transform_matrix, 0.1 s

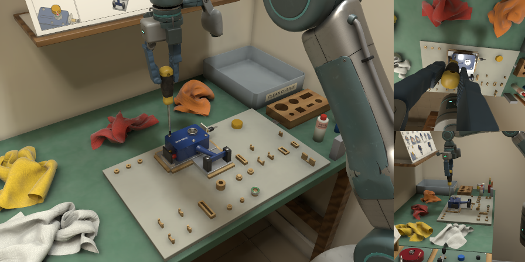R 653 -51 258, -4 -1 -100, -30 -95 2, 31. Base. Camera 13 436 695, 59 -53 -60, -66 -75 0
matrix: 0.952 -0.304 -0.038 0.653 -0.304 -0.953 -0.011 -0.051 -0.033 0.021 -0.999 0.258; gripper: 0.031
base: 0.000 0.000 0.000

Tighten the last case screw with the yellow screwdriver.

matrix: 0.944 -0.328 -0.036 0.652 -0.329 -0.944 -0.001 -0.050 -0.034 0.013 -0.999 0.252; gripper: 0.021
